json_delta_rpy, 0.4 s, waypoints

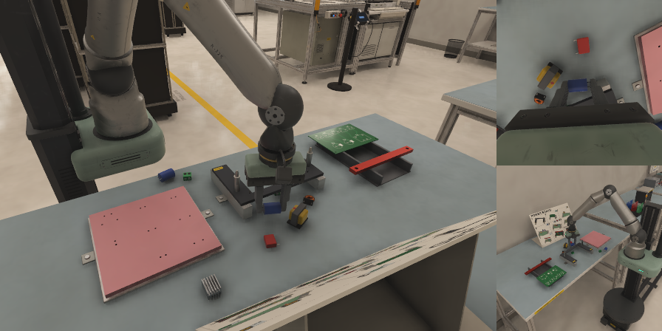R 241 -481 40, 0 1 -100, -92 38 0, 41. Base. Camera -47 -851 460, 43 70 -56, 86 -51 2

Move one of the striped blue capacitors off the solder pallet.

{"arm": {"position": {"x": -0.4, "y": 0.7, "z": -10.3}, "rotation": {"roll": 0.0, "pitch": 0.0, "yaw": -0.6}, "grip": 0.32}}
